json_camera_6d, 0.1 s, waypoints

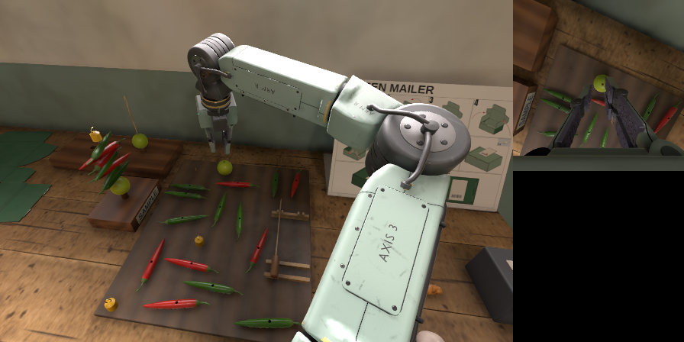R -99 -69 666, -7 56 82, 97 -16 20, 21. Base. Camera 1357, 0 -76 -65
{"arm": {"position": [-0.099, -0.069, 0.666], "rotation": [-0.246, -0.811, 0.530, 0.966, -0.164, 0.199], "gripper": 0.021}, "base": [0.000, 0.000, 0.000]}

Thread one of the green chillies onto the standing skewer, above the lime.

{"arm": {"position": [-0.010, -0.047, 0.659], "rotation": [0.027, -0.686, 0.727, 1.000, 0.020, -0.018], "gripper": 0.021}, "base": [0.000, 0.000, 0.000]}
